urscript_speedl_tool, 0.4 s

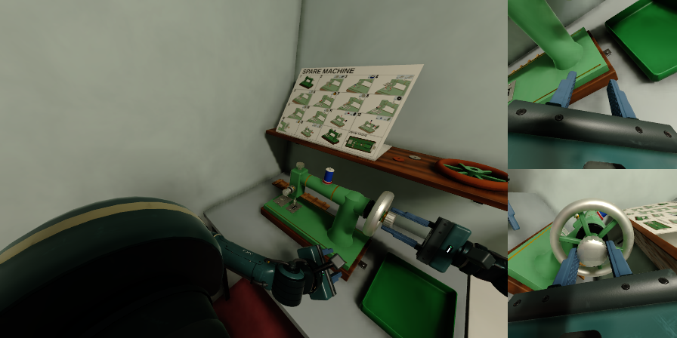R 371 341 332, -66 -1 75, 34 -89 29, 43. L 226 473 296, 74 45 49, 20 56 -81, 50. Base. Head 50 29. Camera 1357, 0 48 87, 100 0 0

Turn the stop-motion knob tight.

speedl(in_tool([-0.001, 0.001, -0.001, 0.01, 0.00, 1.57]), a=5) # right
rq_move(168) # right
speedl(in_tool([0.000, 0.000, 0.000, 0.00, 0.00, 0.00]), a=5) # left
rq_move(140) # left
set_base([0.000, 0.000, 0.000])
set_head([0.00, 0.00])
